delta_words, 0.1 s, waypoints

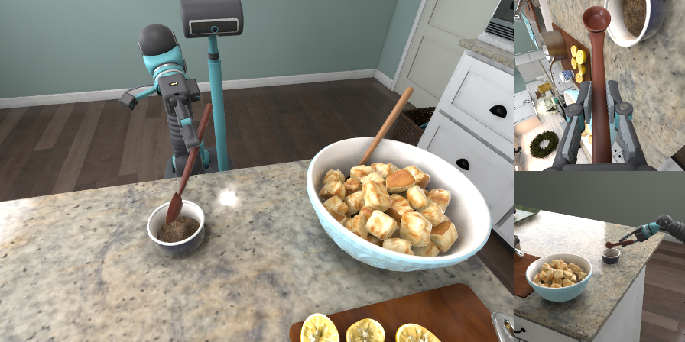R -122 324 444, 36 54 -76, -16 84 52, 16. Camera 1401, 1 67 75, 100 -2 0

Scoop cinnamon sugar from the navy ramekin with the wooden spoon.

R right 15 down 10 near 10 ccw 2 tipleft 20 close 16
